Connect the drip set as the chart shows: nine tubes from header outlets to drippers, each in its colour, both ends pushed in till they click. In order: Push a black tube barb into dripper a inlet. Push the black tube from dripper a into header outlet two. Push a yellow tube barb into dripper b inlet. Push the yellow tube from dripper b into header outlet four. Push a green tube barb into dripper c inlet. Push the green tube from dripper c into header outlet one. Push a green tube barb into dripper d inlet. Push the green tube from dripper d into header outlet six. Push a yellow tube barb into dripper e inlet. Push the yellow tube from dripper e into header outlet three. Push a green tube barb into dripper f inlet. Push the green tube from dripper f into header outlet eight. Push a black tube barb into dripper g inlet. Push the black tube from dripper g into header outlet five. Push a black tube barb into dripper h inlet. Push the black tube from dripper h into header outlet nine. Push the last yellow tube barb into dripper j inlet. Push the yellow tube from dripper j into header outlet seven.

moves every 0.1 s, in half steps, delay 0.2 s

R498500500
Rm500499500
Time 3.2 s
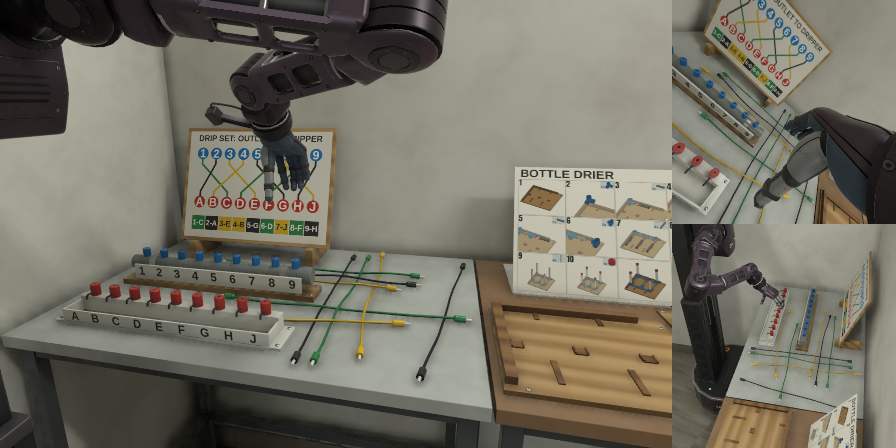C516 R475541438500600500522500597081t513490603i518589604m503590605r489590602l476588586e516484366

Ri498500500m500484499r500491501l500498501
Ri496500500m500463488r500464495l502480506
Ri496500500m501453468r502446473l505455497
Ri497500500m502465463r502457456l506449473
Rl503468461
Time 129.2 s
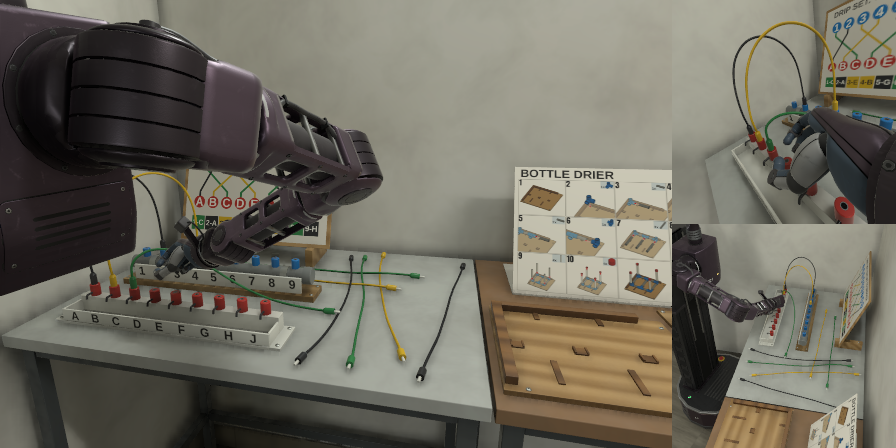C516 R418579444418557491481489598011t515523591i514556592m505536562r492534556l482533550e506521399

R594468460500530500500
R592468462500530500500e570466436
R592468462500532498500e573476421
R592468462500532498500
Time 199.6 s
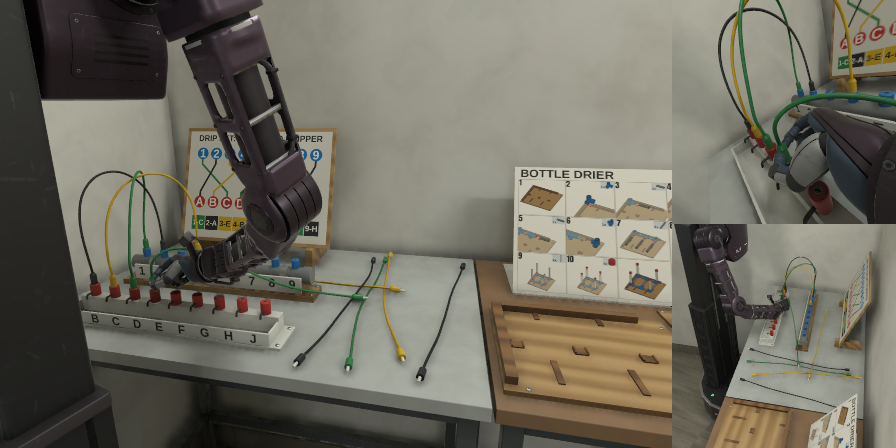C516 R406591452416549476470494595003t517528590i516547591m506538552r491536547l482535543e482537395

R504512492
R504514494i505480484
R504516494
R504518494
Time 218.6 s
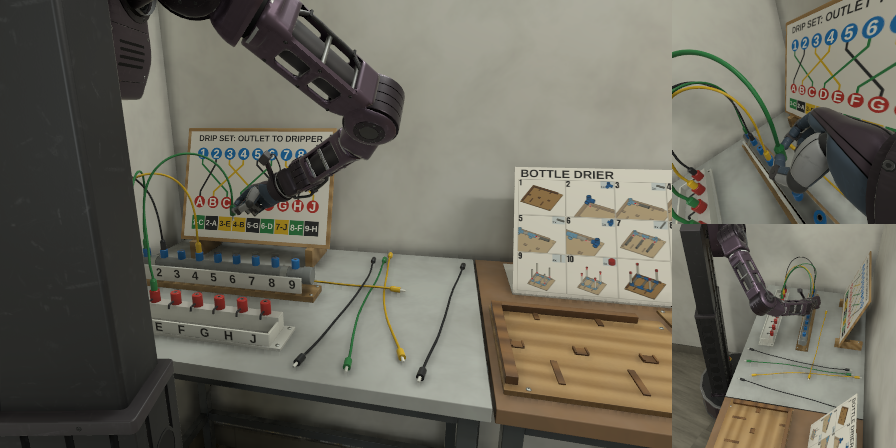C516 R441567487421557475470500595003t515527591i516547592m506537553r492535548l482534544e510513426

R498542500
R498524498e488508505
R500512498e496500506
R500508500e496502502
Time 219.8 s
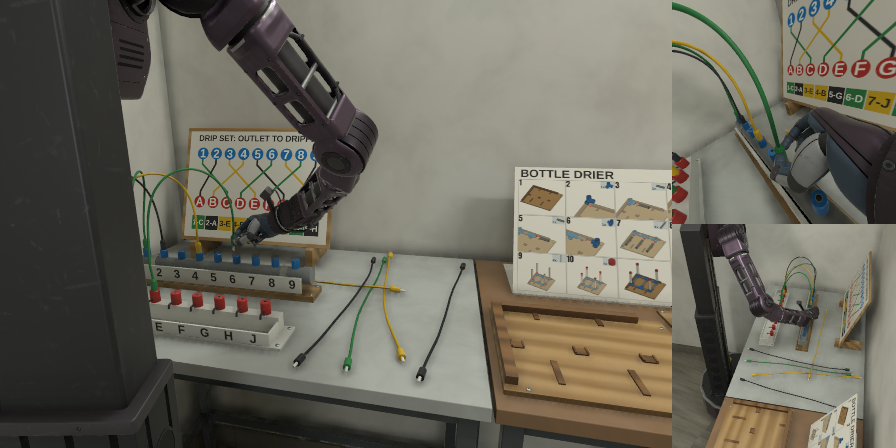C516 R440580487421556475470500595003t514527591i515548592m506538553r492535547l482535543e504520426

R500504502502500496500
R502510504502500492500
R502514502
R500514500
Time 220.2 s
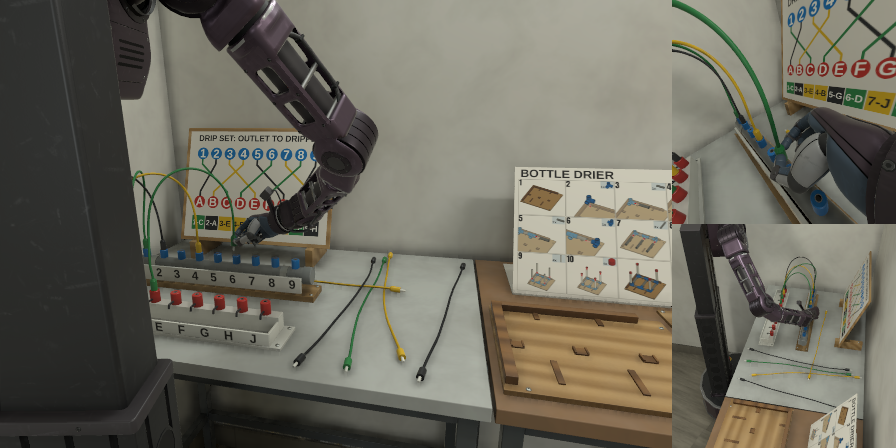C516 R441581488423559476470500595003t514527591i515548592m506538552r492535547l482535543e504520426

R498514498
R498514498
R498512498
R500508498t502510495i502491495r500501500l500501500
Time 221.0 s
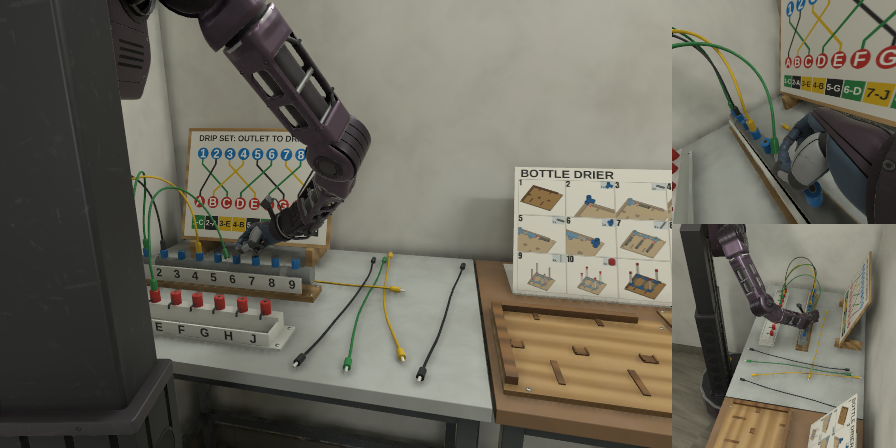C516 R441586487423559476470500595000t514533589i516541590m506537554r492535549l482535544e501522426

Rt501502499i501497499r500500502l500500502
Rm500501498r500500498l500500499
Rt501502498m500500497l500500498
Rr500500497
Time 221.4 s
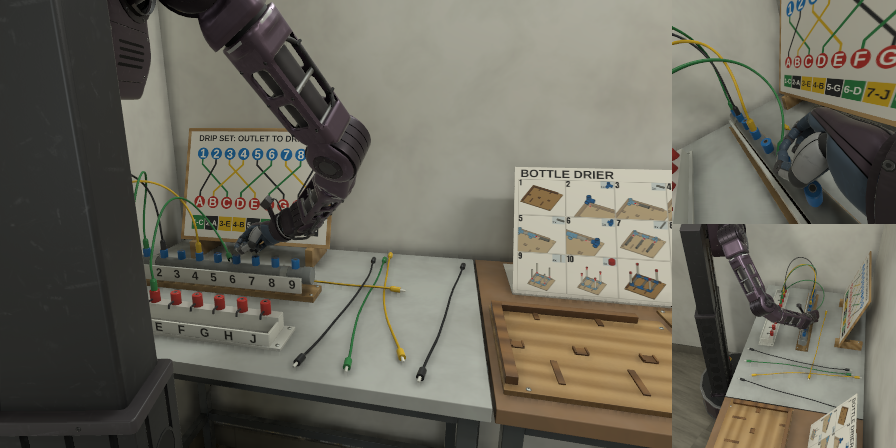C516 R441586487423559476470500595000t514534591i517543592m505536562r492534555l482533549e501522426

Rm500500498l500500498
Rr500501498l500501499
Rm500501498l500501499
hold
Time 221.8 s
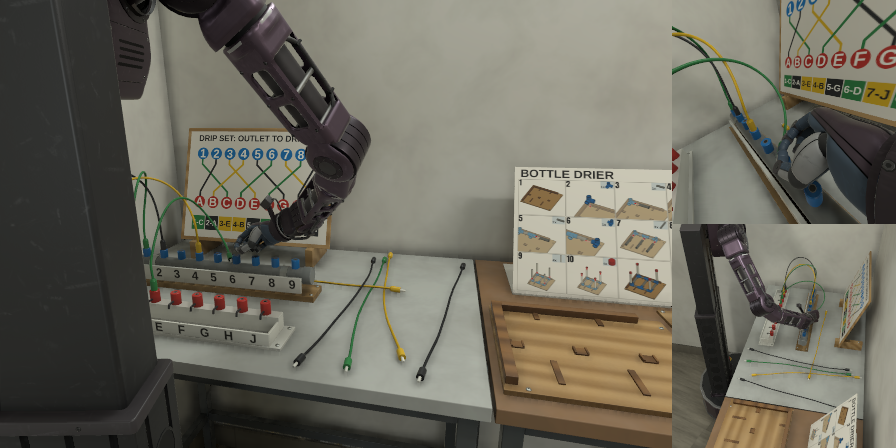C516 R441586487423559476470500595000t514534590i517542592m505536559r492534552l482533547e501522426

hold
R508482502t501502499
R518460505t501500499i500500499m500500501
R529442508t500494500i499507500m500499503r500500502l500500501
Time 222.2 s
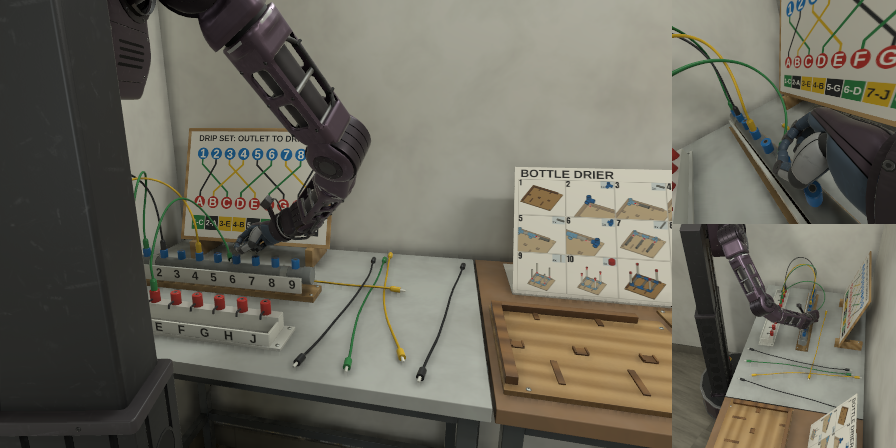C516 R441586487423559476470500595000t514534590i517542592m505537557r492535551l482534546e502521426

R529438508t500490500i499513500m500500504l500499503
R518458505t500490501i498513501m500500504r499500503
Ri498508500
Rt500498500l500500501
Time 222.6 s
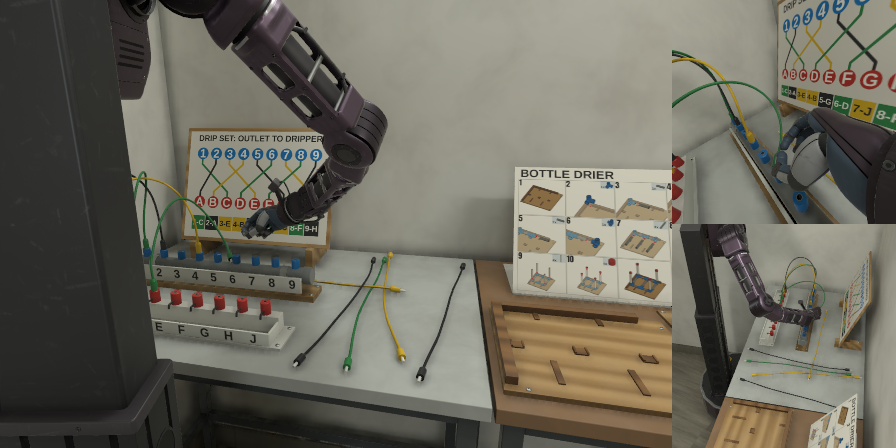C516 R447574489423559476470500595005t514527590i516551591m505537560r492534553l482533548e510514426

hold
Rr500499501
hold
hold
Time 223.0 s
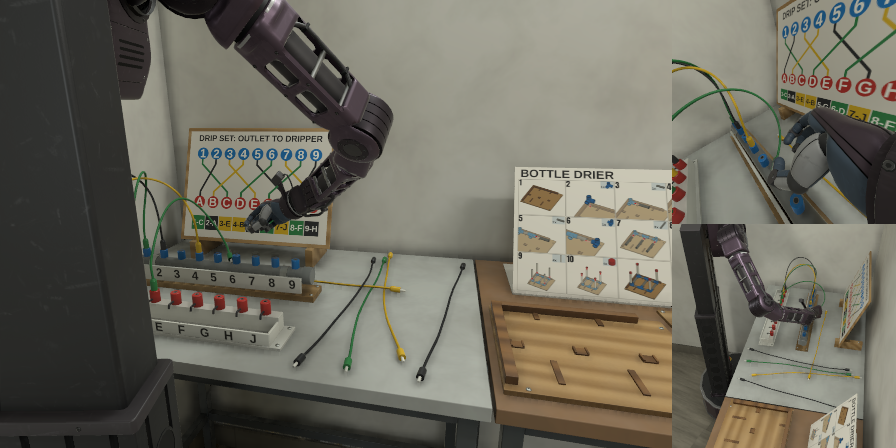C516 R447574489423559476470500595011t514523591i514557591m505537562r491534555l482533550e510514426

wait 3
R474500528500512500500t499495500i499504500
R449500553500526502500
R434500566500532502500
R436500568500532502500i500501500
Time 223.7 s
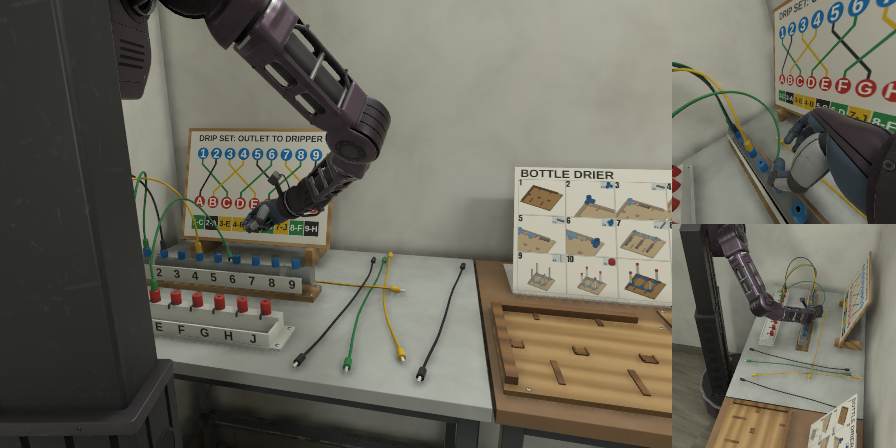C516 R441574496420558484481500598017t514519590i514560592m505537562r491533556l482533550e507516428

R436500568500534502500
R442500562500532500500
R460498538500520500500
hold
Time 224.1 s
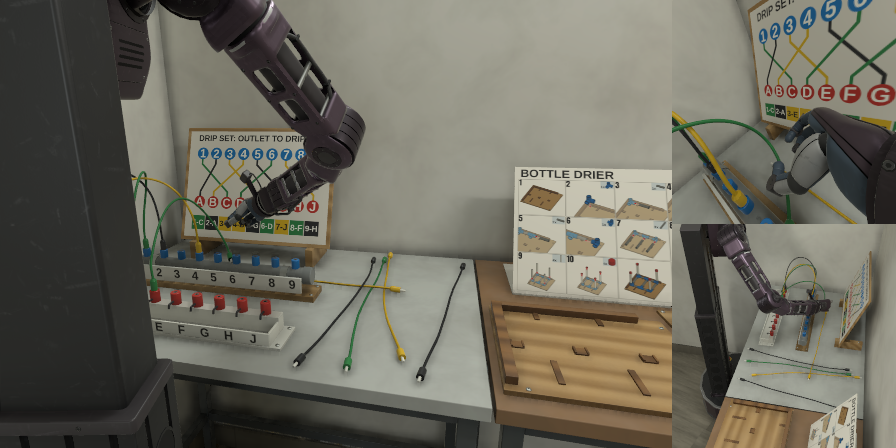C516 R428574510418557502502500600018t513518591i514560592m505537562r491533556l482533550e497518436

R498500500
hold
hold
hold
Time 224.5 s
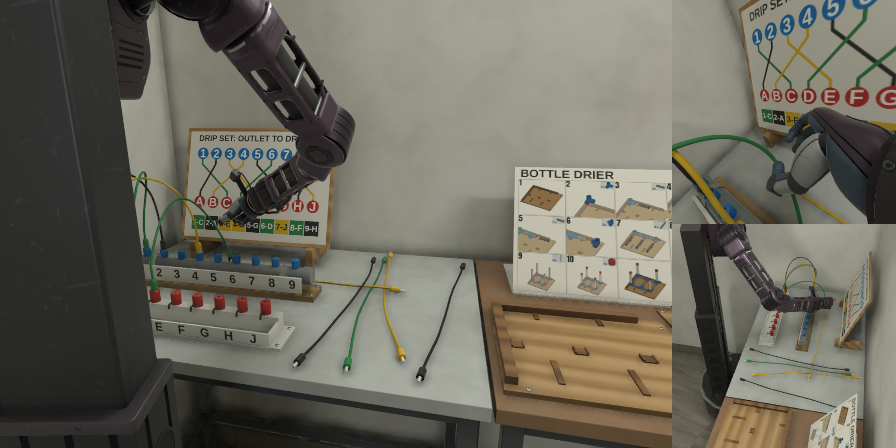C516 R428574511418557503504500600018t513518590i514560592m505537562r491533556l482533550e496518438

hold
hold
hold
R486508501
R472518502
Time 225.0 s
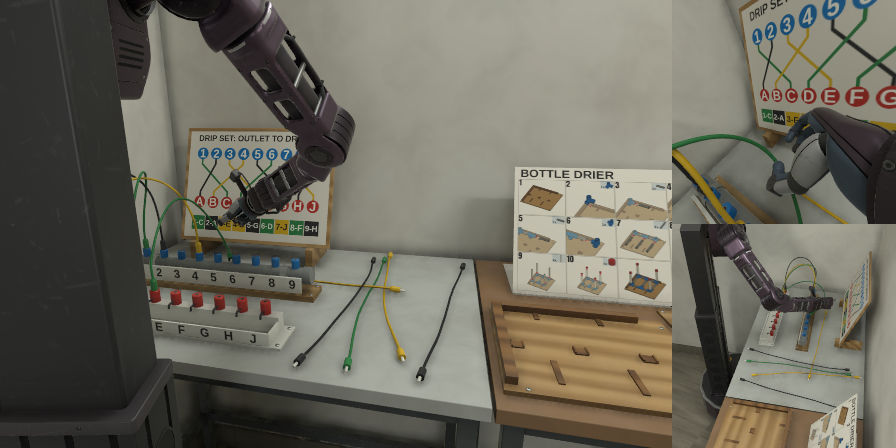C516 R428574511418557503504500600018t513518590i514560592m505537562r491533556l482533550e496518438

R466520502
R468516502
R480512501
R492508500
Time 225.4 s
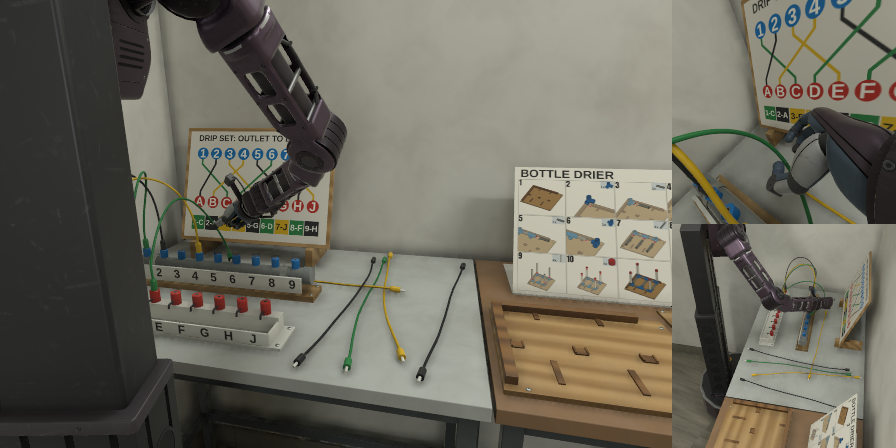C516 R422578512418557503504500600018t513518590i514560592m505537562r491533556l482533550e490521439

R498504498
hold
hold
Rt501505500i500495500
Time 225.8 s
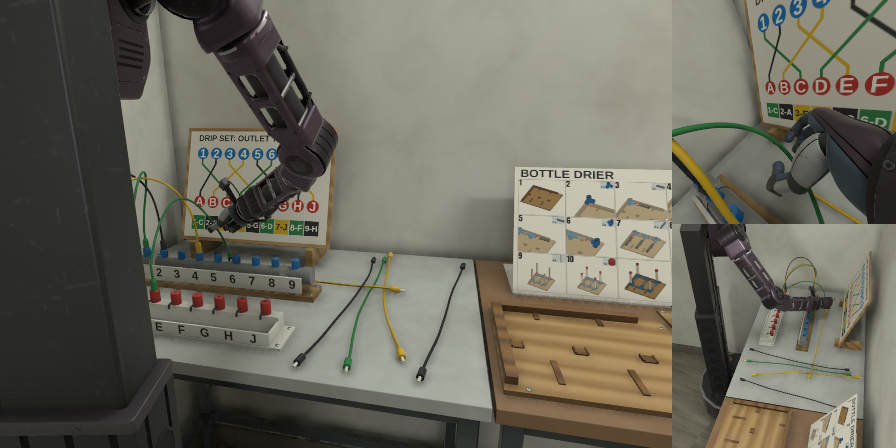C516 R421579512418557503504500600018t513518590i514560592m505537562r491533556l482533550e488522438

hold
Ri501495500
Ri501495500
Rt500501500i500495500
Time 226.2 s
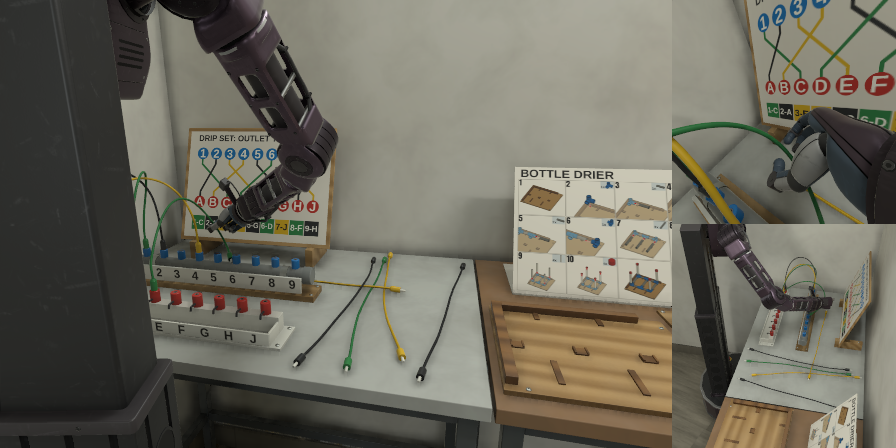C516 R421579512418557503504500600011t514523591i515555592m505537562r491533556l482533550e488522438

Rt500502500i500495500
Rt500503500i500495500
Rt501504500i501495500
Rt500504500i500495500
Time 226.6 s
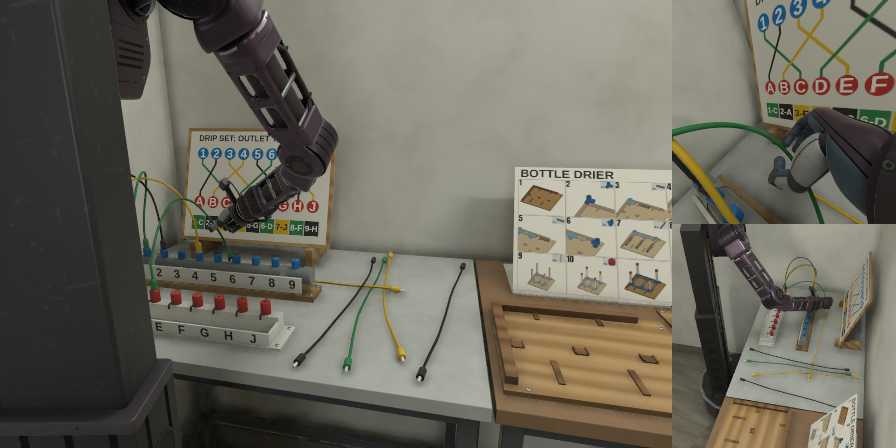C516 R421579512418557503504500600006t514525591i515550592m505537562r491533556l482533550e488522438

Rt500503500i501495500
Rt500503500i501495500
Rt500503500i501496499
Rt500504500i500496499
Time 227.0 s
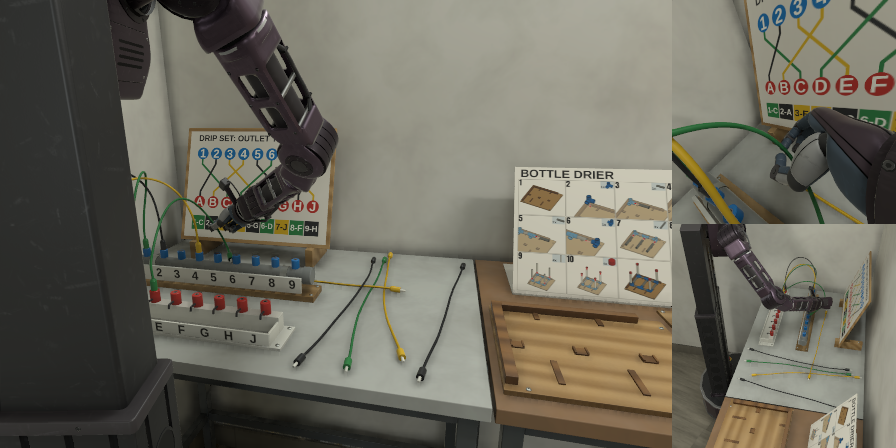C516 R421579512418557503504500600000t515529591i516544592m505537562r491533556l482533550e488522438

Rt500505500i500495498
Rt500505499
Rt500502499i500498499
Rt501504497i501495497m500500499r500500499
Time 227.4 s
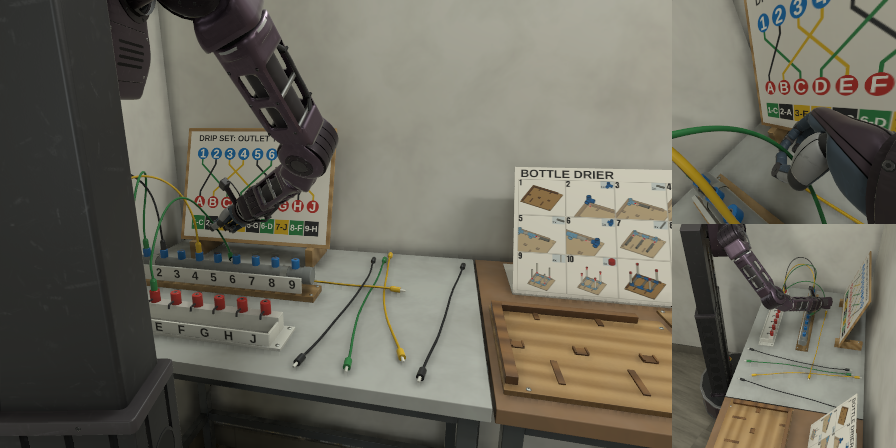C516 R421579512418557503504500600000t514531592i516543593m505537562r491533556l482533550e488522438

Rt501507496i502493495m500500497r500500497l501500498
Rt501508496i502492495
Rt501508496m500500497
Rm500500497r500500498l501500498
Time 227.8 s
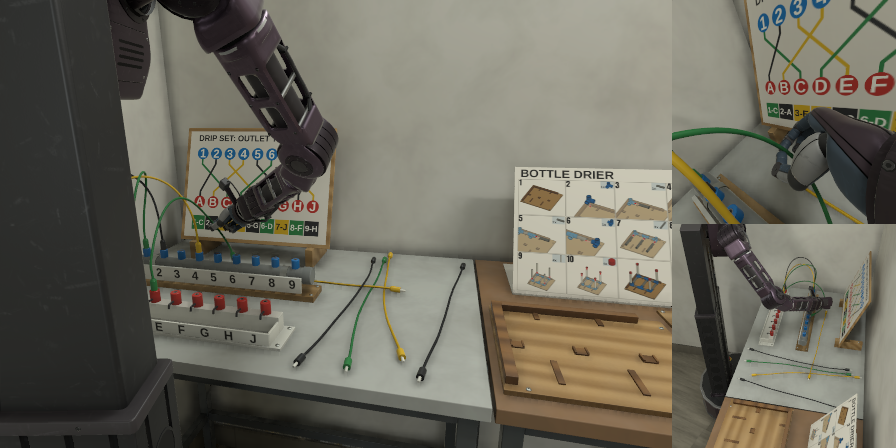C516 R421579512418557503504500600000t514531590i516542591m505537559r491533553l482533548e488522438

Rr500500498
Rm500500497r500500498l500500498
Rt501506498i501494496r500500498l500500498
Rm500500498r500500498
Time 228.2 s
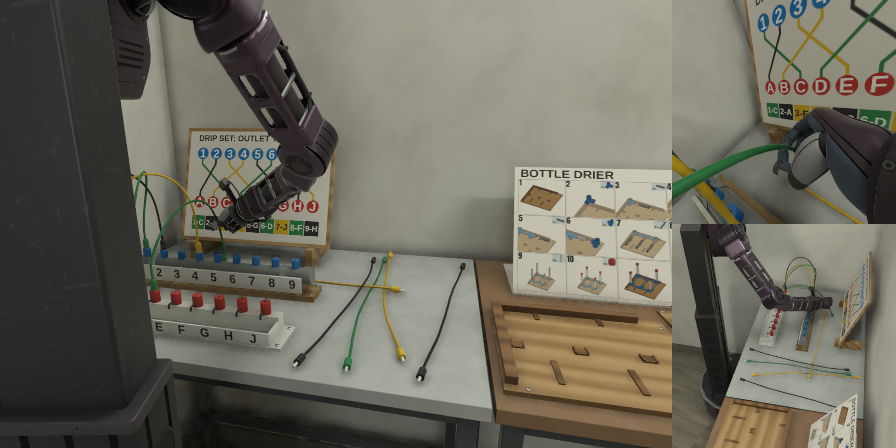C516 R421579512418557503504500600000t514534589i516540591m505537556r491533551l482533546e488522438

Rm500500498r500501498l500501498
Rr500501498
Rm500501498
Rr500501499l500501499
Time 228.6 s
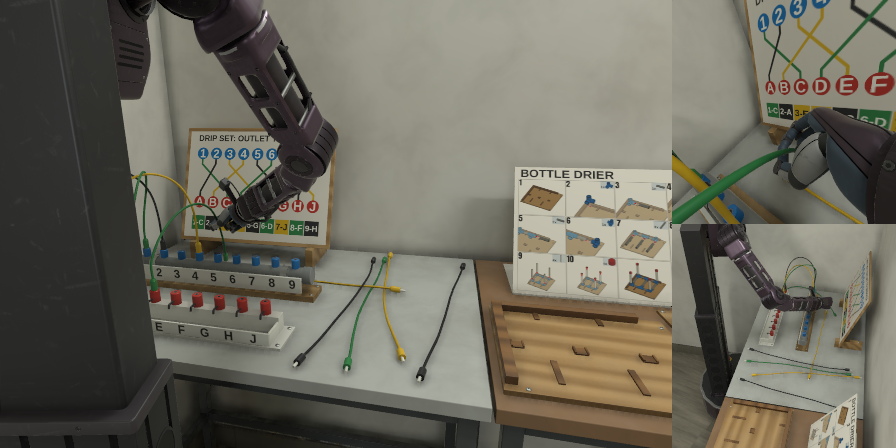C516 R421579512418557503504500600000t514534590i517541591m505537554r492534549l482534544e488522438

Rr500501499
Rr500501499l500501499
Rr500501499
Rr500501499
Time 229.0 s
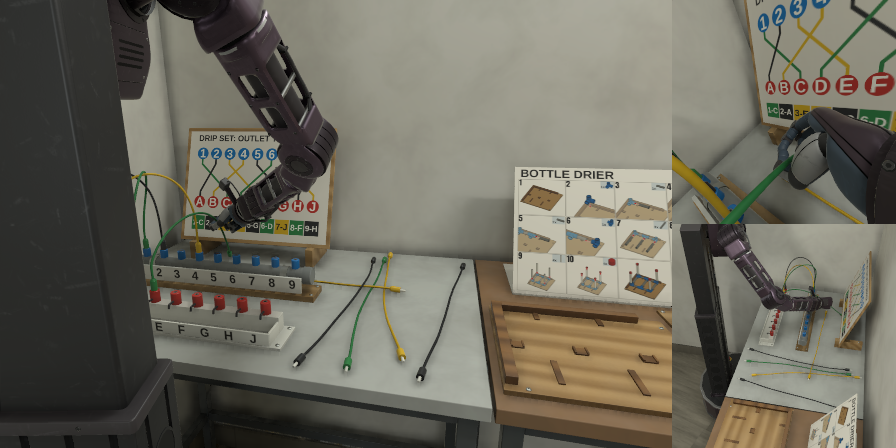C516 R421579512418557503504500600000t514534590i517541591m505538553r492535548l482535543e488522438

hold
hold
R519472485501498490500
R544448465501496480500
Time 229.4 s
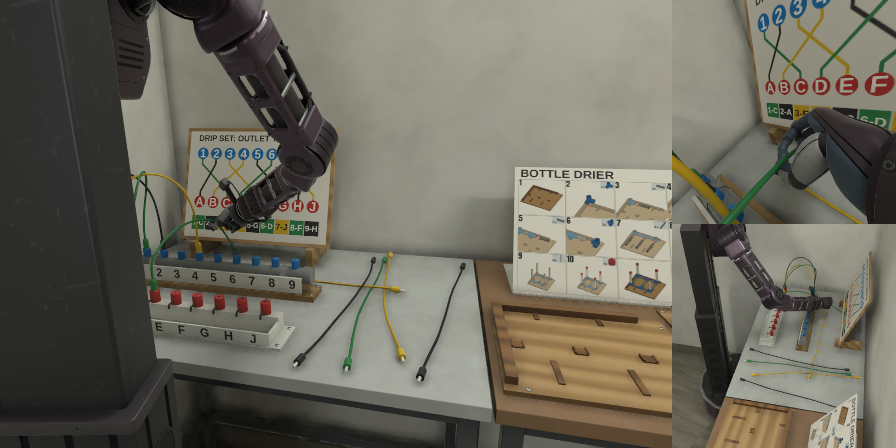C516 R421579512418557503504500600000t514534590i517541591m505538553r492536547l481535543e488522438

R567440452498496474500e599360552
R573444445498498472500
R576452439498498468500
R578464437498496468500
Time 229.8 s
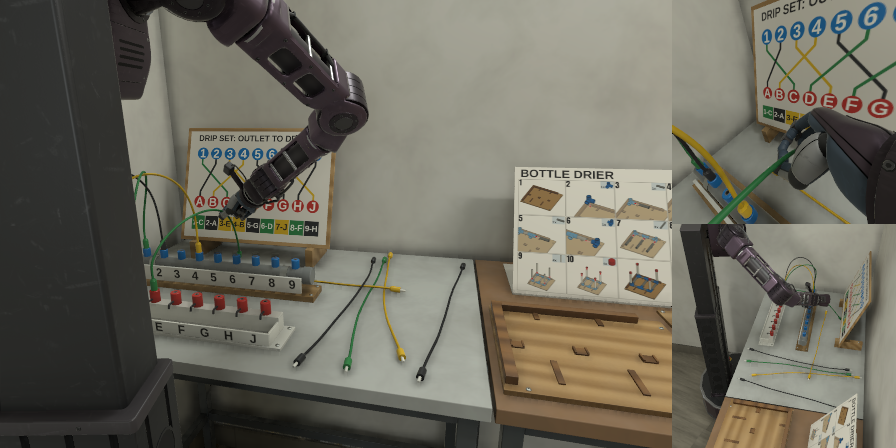C516 R433568504429570502502499600000t514534590i517541591m505538553r492536547l481535543e506498447

R582474435498496470500
R584484433498498472500
R584490431498498470500e547448457
R582496431498498470500
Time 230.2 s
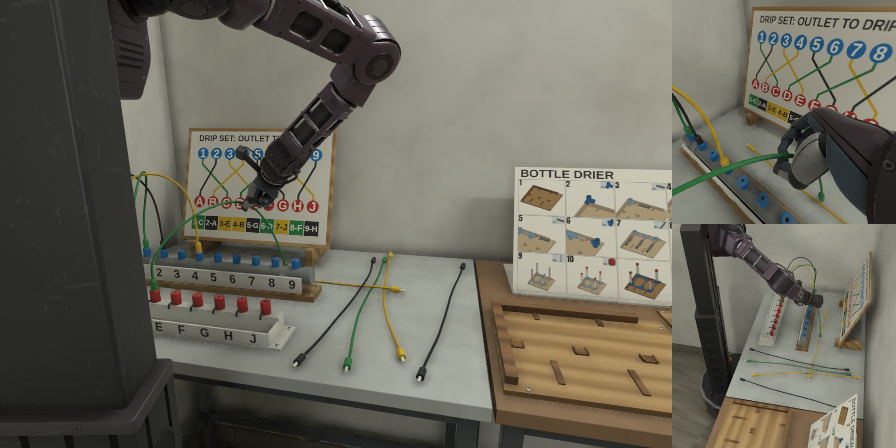C516 R451563491445583501500499600000t514534590i517541591m505538553r492536547l481535543e517480444

R576506431498498470500
R570520434498498470500
R562540434500498472500e525512452
R556556434500500472500e521536449
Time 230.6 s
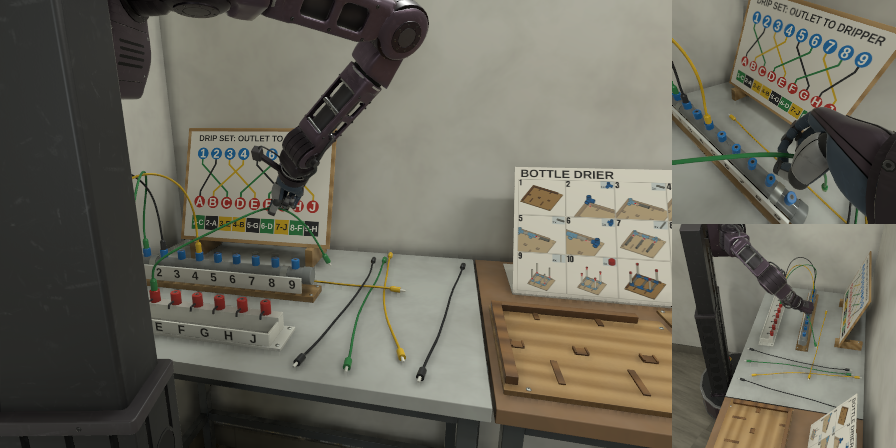C516 R468565477464593500500500600000t514534590i517541591m505538553r492536547l481535543e524474435

R554566433498502470500e515548449
R550568435498502470500e509548455
R546568439500500472500e504548460
R541564447500500474500e497544476
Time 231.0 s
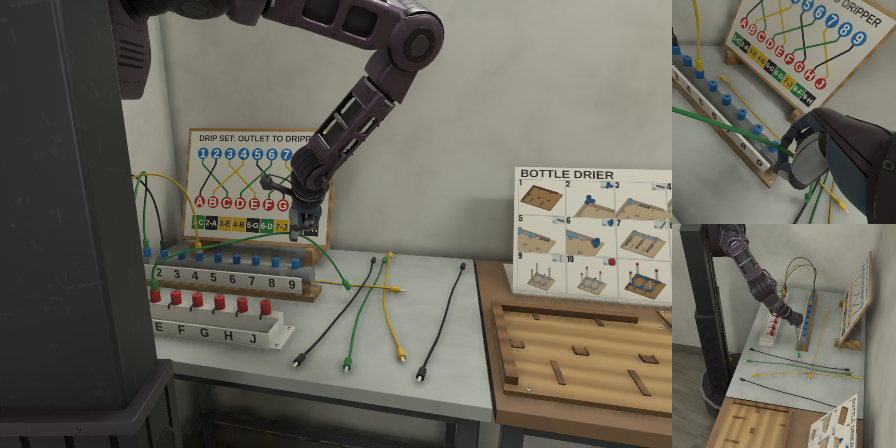C516 R481579461486599500500500600000t514534590i517541591m505538553r492536547l481535543e528483425

R533562458501502478500
R522558473501500484500
R517556483499500486500e484540499
R513554487499500488500e482542497
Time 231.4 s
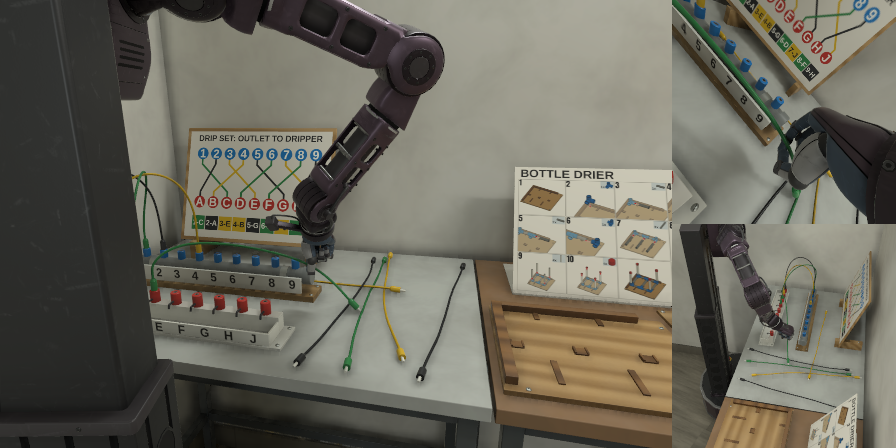C516 R489592454500600500500500600000t514534590i517541591m505538553r492536547l481535543e526491423

R513554487499500488500
R511550489501500490500
R508536494500500492500
hold
